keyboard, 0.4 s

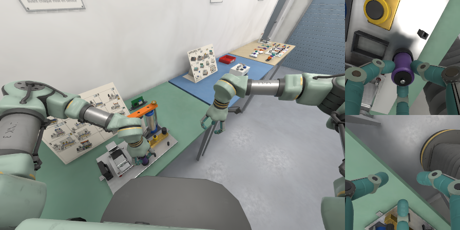R 201 469 369, 0 100 0, -50 0 -87, 47, tips 0 -31 146, 28 16 146, -27 16 146. L -146 554 249, 1 100 2, 100 -1 10, 26, tips 0 21 146, 18 -11 147, -19 -10 146. Base. Camera 1489, 0 72 70, 100 0 0

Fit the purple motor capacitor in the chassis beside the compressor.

L> f9 x15 thumb 0 -3 -2 index -3 3 -2 middle 4 2 -3
